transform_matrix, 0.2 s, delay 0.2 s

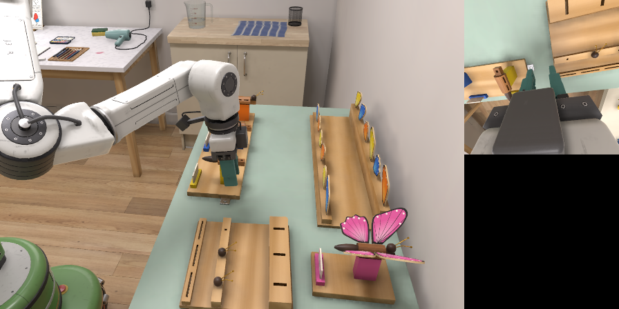R 737 -82 120, 12 -1 -99, -8 -100 0, 31. Base. Camera 759 -765 638, -2 83 -56, 100 2 -2
matrix: 0.989 -0.082 0.121 0.737 -0.081 -0.997 -0.010 -0.082 0.122 0.000 -0.993 0.120; gripper: 0.031
base: 0.000 0.000 0.000

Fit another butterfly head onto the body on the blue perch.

matrix: 0.990 -0.073 0.122 0.726 -0.072 -0.997 -0.017 -0.170 0.122 0.008 -0.992 0.104
